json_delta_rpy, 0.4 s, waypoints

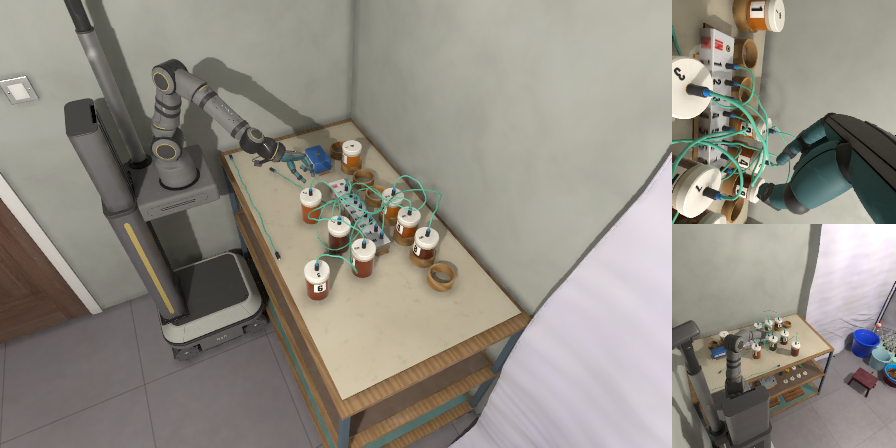R 442 -347 270, 27 -67 -69, 94 35 1, 14, tips 13 21 104, 12 59 105, 6 37 62. Base. Camera 58 -1353 1187, 30 61 -73, 90 -43 0

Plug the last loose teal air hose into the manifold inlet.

{"arm": {"position": {"x": -106.4, "y": -47.5, "z": -125.6}, "rotation": {"roll": 2.2, "pitch": -1.0, "yaw": -12.9}, "thumb": {"thumb_x": -0.2, "thumb_y": -0.1, "thumb_z": 0.0}, "index": {"index_x": -0.1, "index_y": 0.3, "index_z": 0.1}, "middle": {"middle_x": -0.1, "middle_y": -0.7, "middle_z": -0.3}}}
